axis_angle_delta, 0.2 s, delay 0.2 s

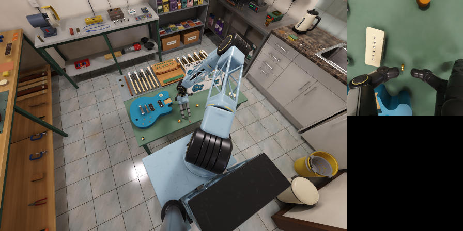R 592 -235 25, -4 0 -100, -99 16 4, 25, tips 0 -25 158, 30 123 159, 0 23 160, -30 125 157. Camera -2 172 1117, 43 -23 -87, -48 -88 0

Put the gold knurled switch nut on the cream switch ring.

position: 0.0 -0.1 -0.9; rotation: 0.58 -0.42 0.69 0.3; gripper: 2.5; thumb: 0.0 0.0 0.0; index: 0.0 0.2 -0.2; middle: 0.0 0.0 0.0; ring: 0.0 0.0 0.0
